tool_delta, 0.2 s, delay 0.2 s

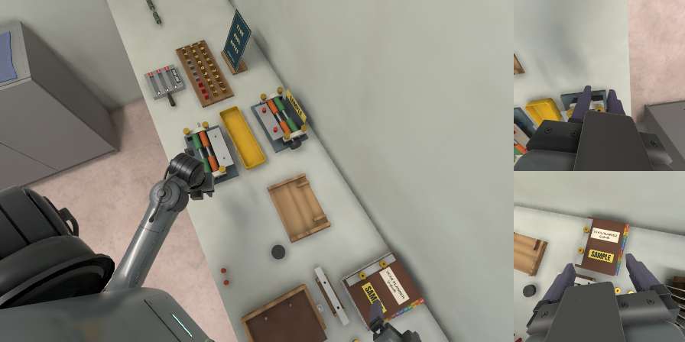R 338 700 -127, 38 82 43, 75 0 -66, 94. L -175 782 228, 0 100 1, -100 0 -7, 31. Base. Head 42 69. Camera 901, 0 93 36, 100 0 0

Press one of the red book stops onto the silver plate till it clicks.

R500500500 L607478499500501459500 B500500500
